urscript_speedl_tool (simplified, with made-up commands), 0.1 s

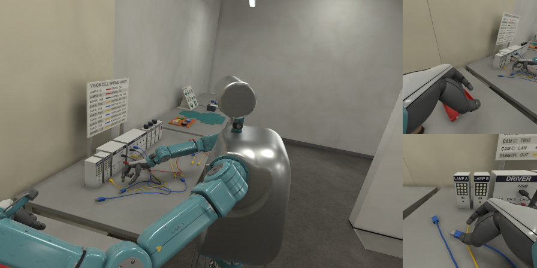R -282 645 1059, -29 74 -60, -90 0 43, 16, tips 15 25 124, 15 68 125, 6 44 75. L -360 462 508, 36 74 56, 84 0 -54, 16, tips 15 -25 124, 16 -68 125, 7 -43 74. Base. Camera 694, 5 31 95, 99 -14 0

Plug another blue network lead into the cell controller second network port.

right: speedl(in_tool([-0.014, -0.005, 0.092, 0.00, 0.00, 0.00]), a=5)
right: rq_move(214)
right: set_thumb([0.000, 0.000, 0.000])
right: set_index([0.000, 0.000, 0.000])
right: set_middle([0.000, 0.000, 0.000])
left: speedl(in_tool([0.000, 0.000, 0.000, 0.00, 0.00, 0.00]), a=5)
left: rq_move(211)
left: set_thumb([0.000, 0.000, 0.000])
left: set_index([0.000, 0.000, 0.000])
left: set_middle([0.000, 0.000, 0.000])
set_base([0.000, 0.000, 0.00])
